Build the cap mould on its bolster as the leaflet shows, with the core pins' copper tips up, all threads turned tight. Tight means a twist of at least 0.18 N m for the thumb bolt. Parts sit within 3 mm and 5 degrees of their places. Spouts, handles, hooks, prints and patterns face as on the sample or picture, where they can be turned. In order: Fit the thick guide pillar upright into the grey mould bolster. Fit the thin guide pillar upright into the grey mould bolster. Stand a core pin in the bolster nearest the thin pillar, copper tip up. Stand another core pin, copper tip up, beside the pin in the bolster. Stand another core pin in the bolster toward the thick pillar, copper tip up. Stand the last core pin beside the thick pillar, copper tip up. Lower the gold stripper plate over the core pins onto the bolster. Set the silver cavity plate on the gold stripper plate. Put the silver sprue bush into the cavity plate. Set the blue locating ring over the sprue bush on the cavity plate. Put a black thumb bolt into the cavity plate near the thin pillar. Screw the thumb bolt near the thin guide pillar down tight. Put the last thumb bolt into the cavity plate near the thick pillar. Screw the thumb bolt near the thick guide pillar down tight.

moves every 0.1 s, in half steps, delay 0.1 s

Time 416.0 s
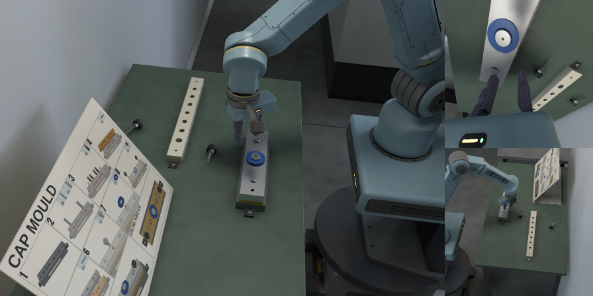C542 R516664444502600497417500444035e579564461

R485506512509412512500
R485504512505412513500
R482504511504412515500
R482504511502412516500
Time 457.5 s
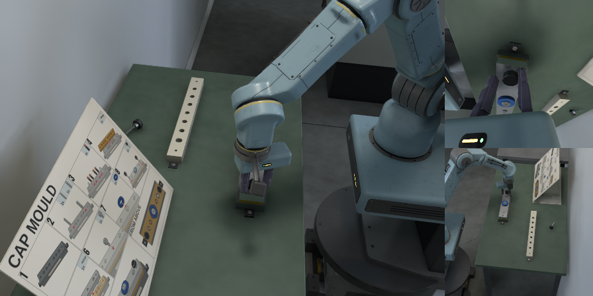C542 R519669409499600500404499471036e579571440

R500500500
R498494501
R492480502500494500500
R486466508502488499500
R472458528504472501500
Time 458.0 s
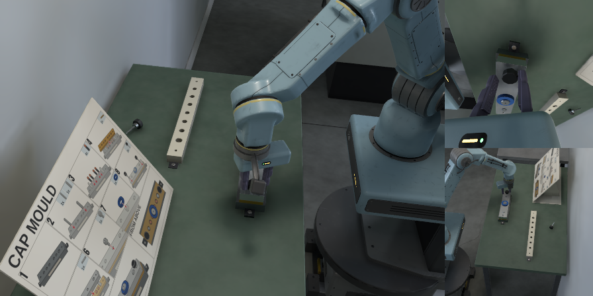C542 R518667409499600500405499469036e579571441

R456462547505452503500
R439472566505434505500
R429484576505422505500
R424494582503416503500
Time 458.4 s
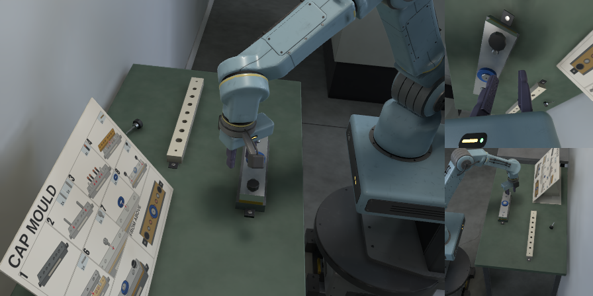C542 R509659419497600503420499440036e576569448

R424500582502414501500
R424506582501414502500
R426508579501416504500
R424512582500416508500
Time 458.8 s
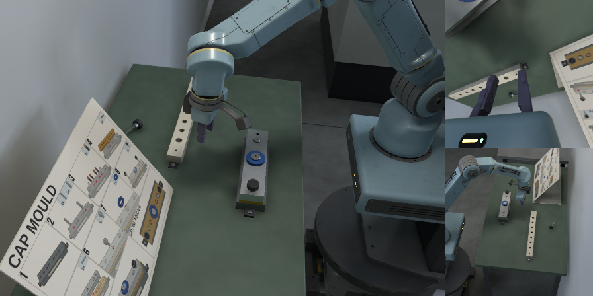C542 R493658437494600502472500404036e566573460

R424514580500416515500
R423516578495416520500e462528591
R424520574490416525500
R428524572484422527500
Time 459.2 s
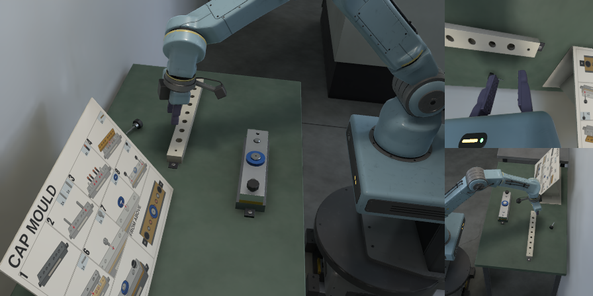C542 R476662454486599494534499406036e556579477

R436526562482428525500
R444530554480438520500
R453534543481450515500
R472530526488468509500
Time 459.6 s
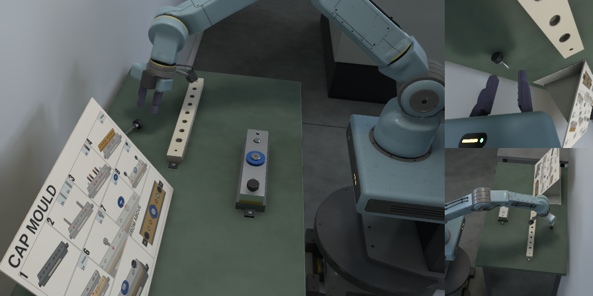C542 R462667469478593472578499437036e548591500

R487520512493482506500
R494508502
R499504502
R500500500
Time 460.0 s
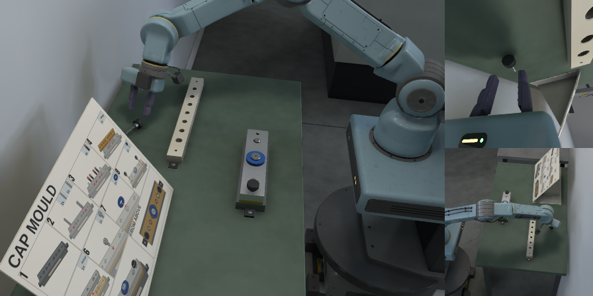C542 R458672473479590462587500451036e545599507

hold
hold
R499506498
R499514496
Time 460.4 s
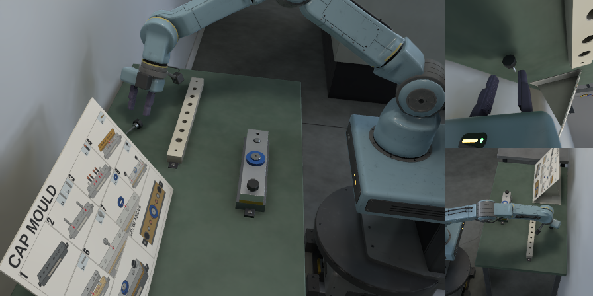C542 R458672473479590463587500451036e545599507

R498524494502500499500
R497530495
R495530495
R495524497500502500500
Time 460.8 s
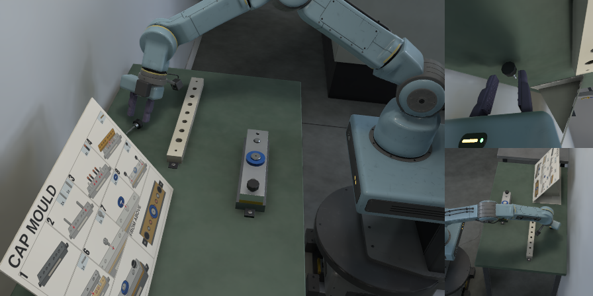C542 R458678472479591463587500451036e543601506

R495514497
R496508499
hold
hold
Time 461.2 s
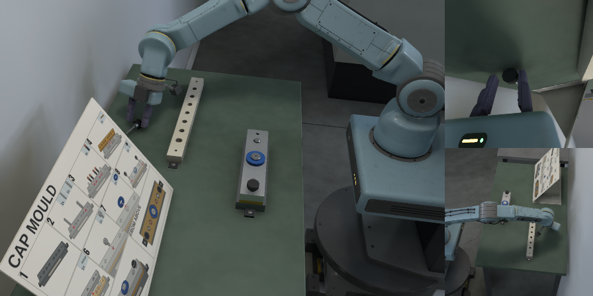C542 R457680471479591464587500450036e542604506

R500500500500500500464
hold
hold
hold
hold
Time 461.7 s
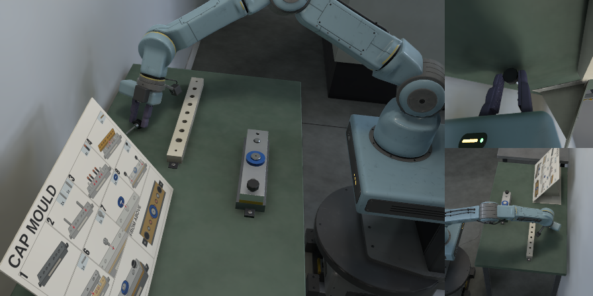C542 R457680471479591464587500450025e542604506

hold
hold
hold
R501492502
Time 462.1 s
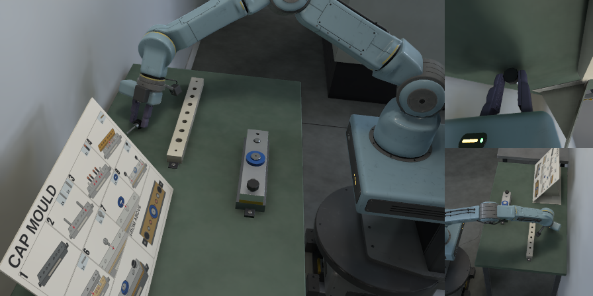C542 R457680471479591464587500450024e542604506

R504482501502498499500
R518468497509492496500
R537460492518486491500
R562454490531476486500
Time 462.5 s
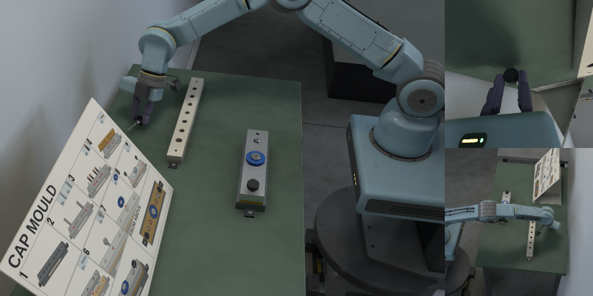C542 R458677471481592466588500452024e543601505

R583454487545466482500
R595458485553462482500
R602464486558460485500
R602468488559458489500
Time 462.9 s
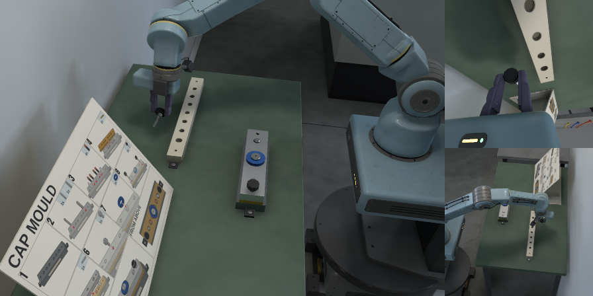C542 R475667469497600492596501473024e550587492

R600470486562458492500
R598472487562460498500
R595474485561458503500
R595474485560458507500
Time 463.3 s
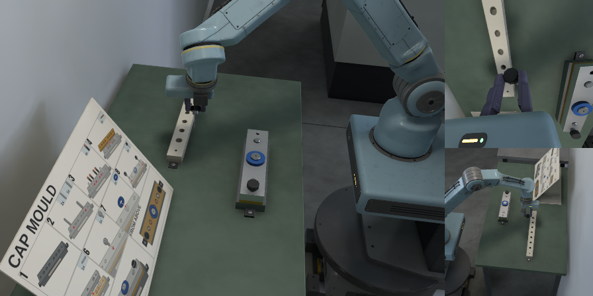C542 R496661466498594535600501504024e563573476

R592478482559460512500e567464439
R592482480558458518500e562472443
R586488482555460521500
R574498483547466521500
